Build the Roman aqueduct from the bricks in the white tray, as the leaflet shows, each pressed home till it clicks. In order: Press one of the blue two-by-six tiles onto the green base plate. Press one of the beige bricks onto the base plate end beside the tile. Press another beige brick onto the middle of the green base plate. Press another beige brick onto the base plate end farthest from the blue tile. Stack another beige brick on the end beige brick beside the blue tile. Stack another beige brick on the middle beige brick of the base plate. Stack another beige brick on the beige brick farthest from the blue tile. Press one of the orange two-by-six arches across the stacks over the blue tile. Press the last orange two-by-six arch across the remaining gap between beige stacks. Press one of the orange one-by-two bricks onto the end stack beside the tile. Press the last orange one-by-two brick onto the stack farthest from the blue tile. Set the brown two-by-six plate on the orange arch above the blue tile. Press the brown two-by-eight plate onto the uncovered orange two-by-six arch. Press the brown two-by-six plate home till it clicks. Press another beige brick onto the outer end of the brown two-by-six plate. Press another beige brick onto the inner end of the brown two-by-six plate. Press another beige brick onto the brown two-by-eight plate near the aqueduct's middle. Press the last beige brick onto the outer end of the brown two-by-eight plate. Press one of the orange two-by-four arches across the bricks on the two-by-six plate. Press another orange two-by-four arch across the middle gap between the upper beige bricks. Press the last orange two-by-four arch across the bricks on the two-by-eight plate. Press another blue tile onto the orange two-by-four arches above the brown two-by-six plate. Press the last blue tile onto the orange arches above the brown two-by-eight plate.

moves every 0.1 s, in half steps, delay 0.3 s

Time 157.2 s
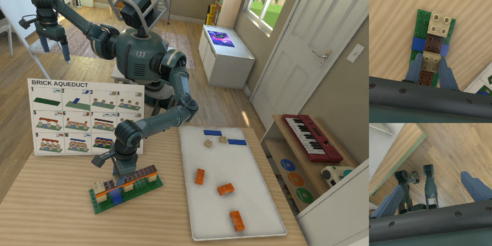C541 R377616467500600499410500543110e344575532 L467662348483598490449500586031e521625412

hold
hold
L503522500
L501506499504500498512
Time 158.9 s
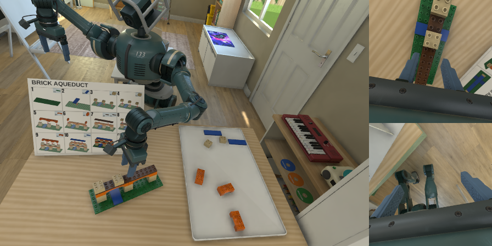C541 R377616466500600500410500543110e344575532 L476653356485598490446500584043e533622415

L600514578506488497500
L600518578506488497500
L600522578505488494500
L599524579505488494500
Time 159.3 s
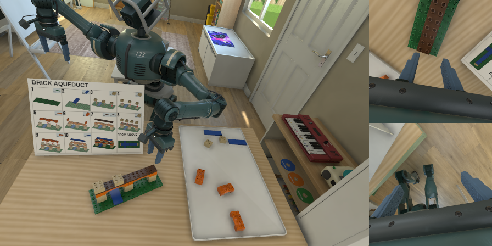C541 R377616466500600500410501543110e344575532 L498654372490599492438500579043e555624426

L597526578507488496500
L598528576507488496500
L597532575504488496500
L596534576504488496500e537478612
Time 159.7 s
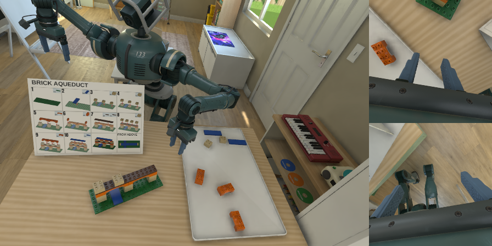C541 R377616466500600500410501543110e344575532 L522659391494600494431500572043e577621450

L594534575506488497500
L588534570506490497500
L578532563504490496500
L556526545503492497500
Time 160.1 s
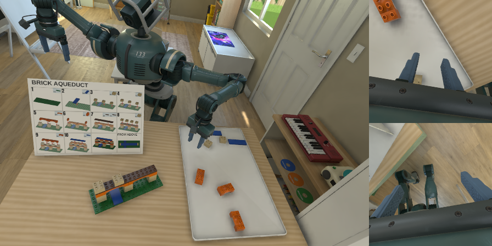C541 R377616467500600500410500543110e344575532 L543666407497600497425500566043e585616475

L536520529503496497500
L519510512
L506502503
L500500500
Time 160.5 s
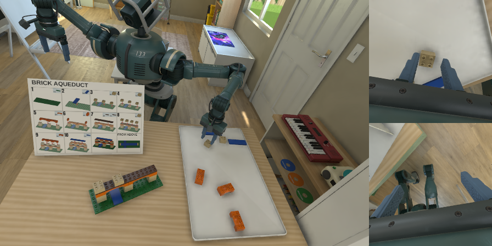C541 R377616467500600500410500543110e344575532 L556672418499600499421500561043e586613488

hold
L500504500
L499522499
L499538499e501506496
L499532499e501508496
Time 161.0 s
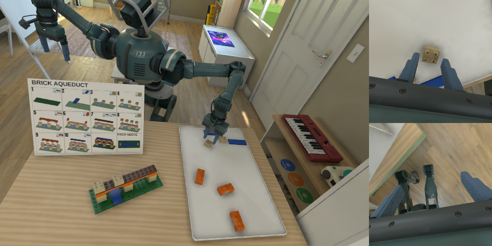C541 R377616466500600500410500543110e344575532 L559673419500600500420500561043e586612490

L500516500500500500460
L500506500500500500460
L501502499500500500460
L501500499500500500467
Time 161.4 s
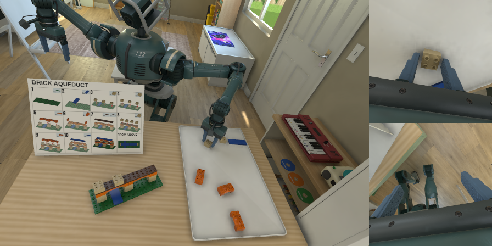C541 R377616466500600500410500543110e344575532 L559679419500600500421500561043e586613489

hold
hold
L499496501
L499472501
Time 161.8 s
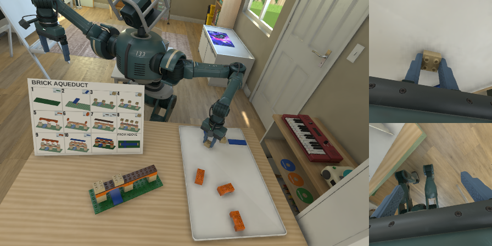C541 R377616466500600500410500543110e344575532 L559680419500600500421500561031e586613488

L497448497
L478448482500502500500
L457460464500506500500
L433466445500510500500
L419466434500512500500
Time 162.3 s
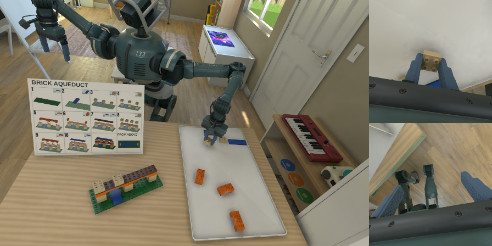C541 R377616466500600500410500543110e344575532 L558674419500600500421500561031e586612489

L413466429500514500500
L412468428500514500500
L410472426500512500500
L409474425500512500500
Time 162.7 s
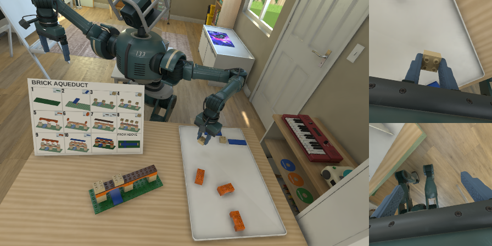C541 R377616466500600500410500543110e344575532 L543664407500600500426500567031e583616466

L409476425499514501500
L407478426499514501500e425516402
L407482426499512501500e418502409
L409484425499512499500e410498418
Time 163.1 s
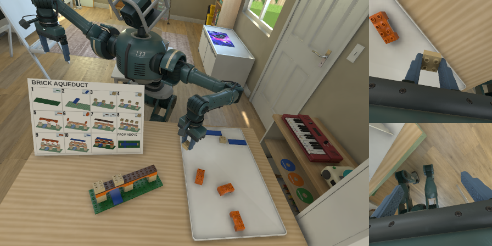C541 R377616466500600500410500543110e344575532 L523658391500600501432500574031e571623441

L409488425499514499500e404496426
L407492426499514501500e403484436
Re499498501 L413496429499512501500e405480449
L420498433497512500500
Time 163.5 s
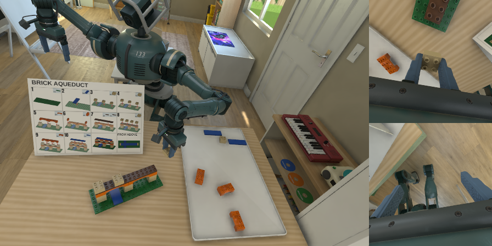C541 R377616466500600500410500543110e344575532 L503654375500600501440499580031e551623423

L438504447497510500500
L458506463497506500500
L480508481
L496508493
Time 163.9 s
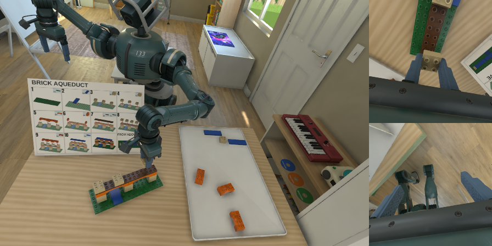C541 R377616466500600500410500543110e344575532 L485653360500600501448499585031e531620414

hold
hold
hold
L500512500
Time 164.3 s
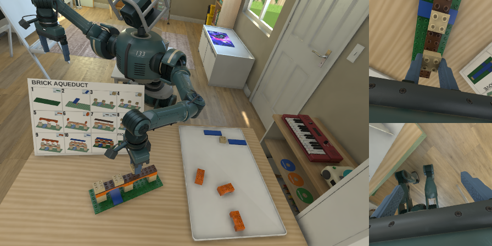C541 R377616466500600500410500543110e344575532 L481655357500600500449500586031e527620413

L500524500503500500500
L500528500
L499524499
L500518500
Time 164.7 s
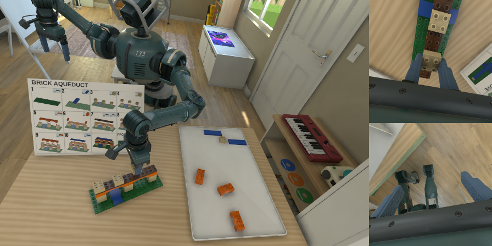C541 R377616467500600500410500543110e344575532 L481657357500600500449500586031e527621413

L500512500
L500508500
L500508500
L500514500
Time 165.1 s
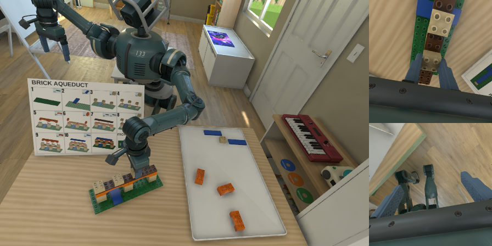C541 R377616466500600500410500543110e344575532 L481661357500600501449499586031e528622413

L501522501
L501532501501500499500
L501534501
hold
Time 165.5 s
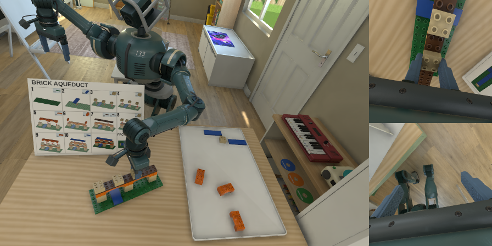C541 R377616467500600499410500543110e344575532 L481662357499600501449499586031e528623413

L501534501
hold
hold
L501518501
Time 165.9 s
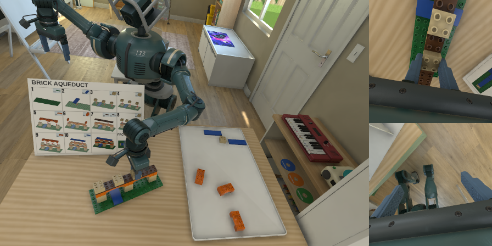C541 R377616467500600499410501543110e344575532 L481663357500600500449500586031e528623413

L500506500503500500512
L500502500
hold
hold
L500494500
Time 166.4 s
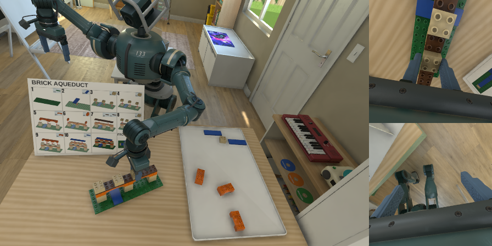C541 R377616466500600500410500543110e344575532 L481664357500600501449499586039e528623413

L500474500
L503452503
L522454518500504500500
L549472535500508500500
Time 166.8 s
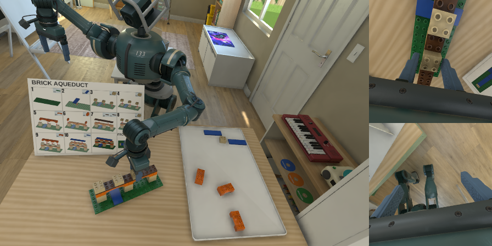C541 R377616466500600500410500543110e344575532 L481661357500600501449499586043e528622413

L572484552500512500500
L585490564500514500500
L594498569500516500500
L597506572500516500500
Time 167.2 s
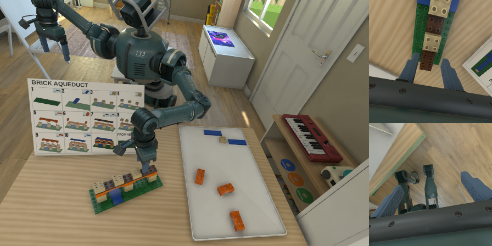C541 R377616466500600500410500543110e344575532 L490654364500600501454499589043e539621417

L595510571501516501500
L595512571503516500500
L595514571501516499500
L594518572500516500500
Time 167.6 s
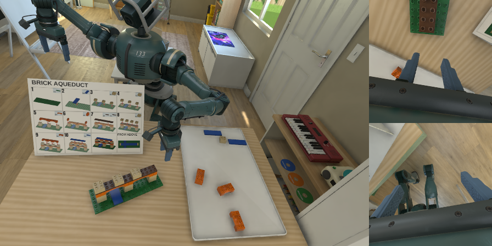C541 R377616466500600500410501543110e344575532 L511654379500600500464500593043e561622430

L594520572501516501500
L594520569503516500500e557488603
L594522569501516499500e546490606
L594522569500516500500e537492612
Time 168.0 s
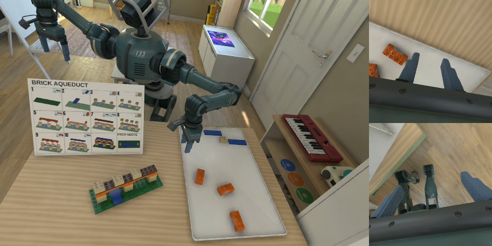C541 R377616466500600500410501543110e344575532 L531658394500600500476500597043e577620451

L593524571500514500500
L591528569500514500500
L593530568500516500500
L591530567500516500500
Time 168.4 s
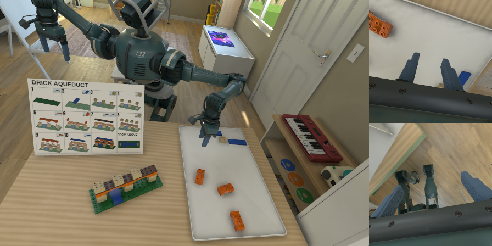C541 R377616467500600500410500543110e344575532 L551663409500600500487500599043e585618475

L584528563501514499500e495500584
L574528556501512499500e492504570
L553524539500510500500e493504548
L536516526500506500500
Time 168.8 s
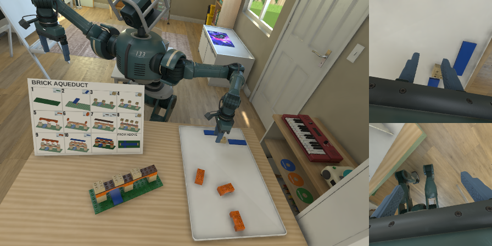C541 R377616467500600500410500543110e344575532 L571669423500600500499500600043e586616497

L517508511
hold
hold
hold
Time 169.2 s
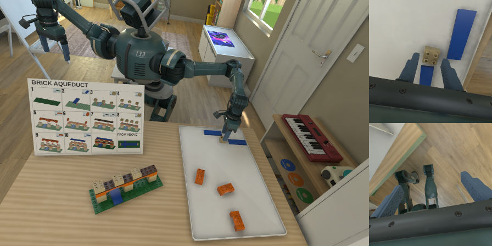C541 R377616466500600500410500543110e344575532 L579673429500600500504500600043e585616504

hold
L499522499
L497540500
L499534499
L500516500500500500460
L500506500500500500460
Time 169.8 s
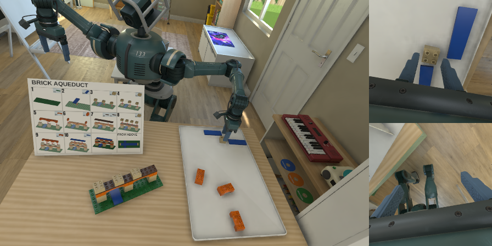C541 R377616467500600500410500543110e344575532 L579676429500600500504500600043e585617504

L500502500500500500462
hold
L500496500
L500468500
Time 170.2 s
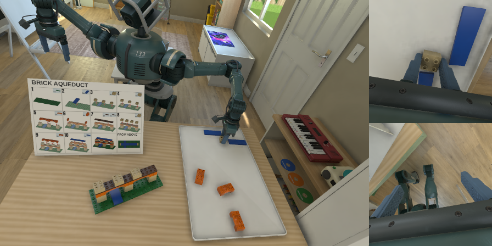C541 R377616466500600500410500543110e344575532 L579679429500600500504500600032e585617504

L497442497e500498497
L475444482500496500500e504502479
L451460462500490500500
L428468443501486499500
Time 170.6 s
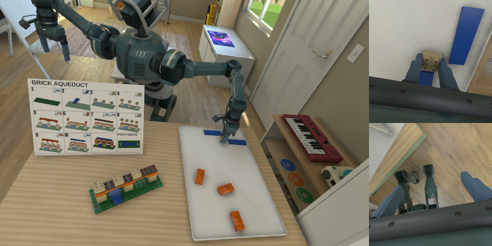C541 R377616466500600500410500543110e344575532 L579675429500600500504500600031e585616504

L410466432500482500500
L404468426500480500500
L404470426500482500500e492516386
L403474425500482503500
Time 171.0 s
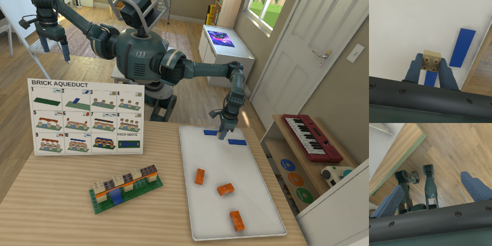C541 R377616467500600500410500543110e344575532 L567666420500600500495500600031e586615489

L402474424499480501500
L403478425500480500500
L403480425500482500500
L402484424500482500500
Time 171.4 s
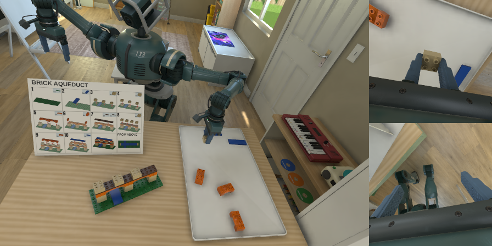C541 R377616466500600500410500543110e344575532 L549660406500600500483500599031e584618471

L402486424499480499500
L402488424499480499500e421508403
L402490424499482501500e415500412
L404496426499482501500
